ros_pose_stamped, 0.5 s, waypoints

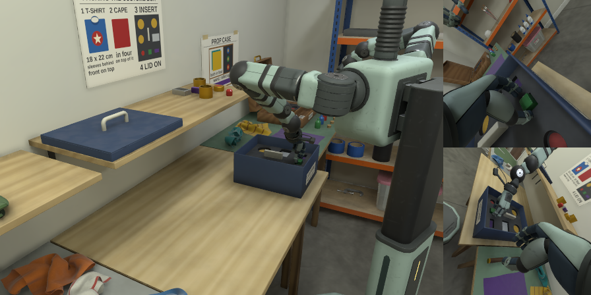R 400 -280 282, 0 0 -100, 31 95 0, 35, tips 12 15 104, 17 63 106, 3 63 105, -11 64 102. L 361 -49 110, 0 0 -100, -38 92 0, 41, tips 13 -13 104, 20 -66 105, 5 -66 105, -8 -34 55. Base. Camera -429 994 693, 72 -58 -39, -63 -78 0
right_pose: {position: {x: 0.3997, y: -0.2799, z: 0.2819}, orientation: {x: -0.155, y: -0.988, z: -0.001, w: 0.001}}
right_gripper: {position: 0.0353}
right_thumb: {thumb_x: 0.0124, thumb_y: 0.0153, thumb_z: 0.1042}
right_index: {index_x: 0.0175, index_y: 0.0632, index_z: 0.1056}
right_middle: {middle_x: 0.0032, middle_y: 0.0633, middle_z: 0.1051}
right_ring: {ring_x: -0.0108, ring_y: 0.0637, ring_z: 0.1023}
left_pose: {position: {x: 0.3613, y: -0.0494, z: 0.1105}, orientation: {x: 0.196, y: -0.981, z: -0.001, w: 0.001}}
left_gripper: {position: 0.0406}
left_thumb: {thumb_x: 0.0128, thumb_y: -0.0127, thumb_z: 0.1044}
left_index: {index_x: 0.0200, index_y: -0.0656, index_z: 0.1049}
left_middle: {middle_x: 0.0051, middle_y: -0.0663, middle_z: 0.1051}
left_ring: {ring_x: -0.0082, ring_y: -0.0340, ring_z: 0.0551}
base: {forward: 0.0000, left: 0.0000, turn_left: 0.000}

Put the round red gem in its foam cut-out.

right_pose: {position: {x: 0.3996, y: -0.2800, z: 0.2820}, orientation: {x: -0.155, y: -0.988, z: -0.002, w: 0.000}}
right_thumb: {thumb_x: 0.0125, thumb_y: 0.0151, thumb_z: 0.1042}
right_index: {index_x: 0.0174, index_y: 0.0635, index_z: 0.1056}
right_middle: {middle_x: 0.0033, middle_y: 0.0634, middle_z: 0.1051}
right_ring: {ring_x: -0.0108, ring_y: 0.0641, ring_z: 0.1023}
left_pose: {position: {x: 0.3607, y: -0.0497, z: 0.1362}, orientation: {x: 0.196, y: -0.981, z: -0.001, w: 0.001}}
left_gripper: {position: 0.0413}
left_thumb: {thumb_x: 0.0129, thumb_y: -0.0121, thumb_z: 0.1044}
left_index: {index_x: 0.0200, index_y: -0.0661, index_z: 0.1049}
left_middle: {middle_x: 0.0051, middle_y: -0.0666, middle_z: 0.1051}
left_ring: {ring_x: -0.0081, ring_y: -0.0340, ring_z: 0.0552}
base: {forward: 0.0001, left: 0.0000, turn_left: 0.000}
